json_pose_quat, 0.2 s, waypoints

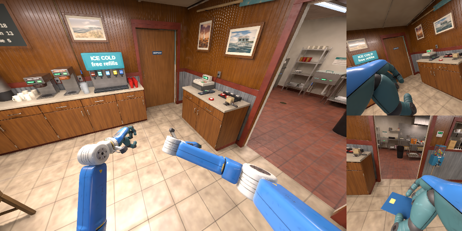R 631 -99 1144, 57 0 -82, 0 -100 0, 31, tips 16 16 107, 16 79 108, 7 45 62. L 594 191 1253, 46 -45 -77, -89 -19 -42, 18, tips 17 -24 106, 17 -70 107, 6 -44 74. Base. Head 0 31. Camera 140 -2 1673, 85 0 -52, 0 -100 0
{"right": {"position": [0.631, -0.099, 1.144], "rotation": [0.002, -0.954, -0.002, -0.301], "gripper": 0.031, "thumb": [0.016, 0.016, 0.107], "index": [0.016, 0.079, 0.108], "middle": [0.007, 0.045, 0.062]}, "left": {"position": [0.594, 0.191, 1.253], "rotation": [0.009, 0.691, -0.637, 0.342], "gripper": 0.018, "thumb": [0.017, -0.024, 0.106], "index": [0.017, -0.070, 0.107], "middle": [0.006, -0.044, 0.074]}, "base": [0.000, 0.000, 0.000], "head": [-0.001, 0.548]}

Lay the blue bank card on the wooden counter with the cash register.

{"right": {"position": [0.633, -0.099, 1.143], "rotation": [0.001, -0.954, -0.002, -0.300], "gripper": 0.015, "thumb": [0.016, 0.020, 0.106], "index": [0.016, 0.074, 0.108]}, "left": {"position": [0.597, 0.192, 1.251], "rotation": [0.010, 0.692, -0.636, 0.342], "thumb": [0.017, -0.023, 0.106], "middle": [0.006, -0.044, 0.073]}, "base": [0.015, 0.006, -0.010]}
